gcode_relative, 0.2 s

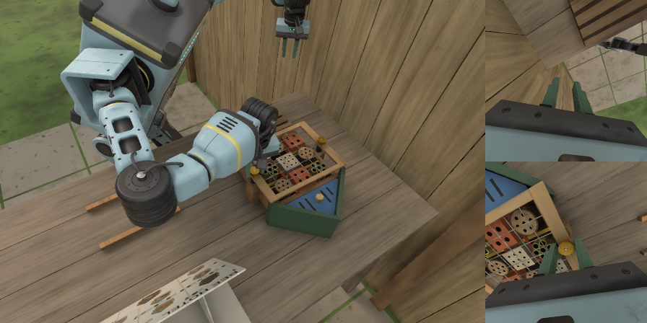R 420 -252 942, 0 0 -100, -85 -53 -1, 33. L 443 267 1001, 1 1 -100, -100 -8 -1, 26. Base. Camera 490 -797 1651, -12 62 -77, 98 22 2

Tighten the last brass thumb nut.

T1 G91 G1 X0.1 Y0.0 Z0.8 A-0.3 B0.4 C22.6 S32.5
